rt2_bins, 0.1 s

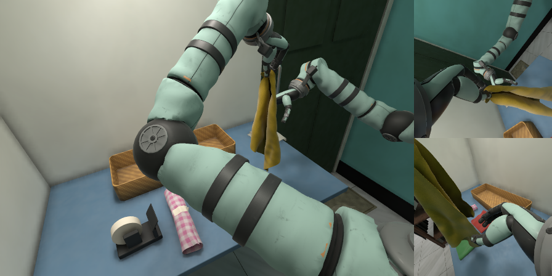R 551 5 1020, -60 57 -56, 76 62 -18, 30, tips 13 18 105, 18 60 106, 4 61 106. L 520 69 1191, 31 -11 -94, -7 99 -14, 0, tips 12 -31 105, 17 -40 105, 3 -39 106. Base. Camera 88 427 1370, 77 -31 -56, -42 -91 -8

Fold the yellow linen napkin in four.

0 127 128 127 128 128 128 158 128 128 128 128 128 128 128 128 128 128 128 128 128 128 128 255 128 128 128 128 128 128 128 128 128 128 128 128
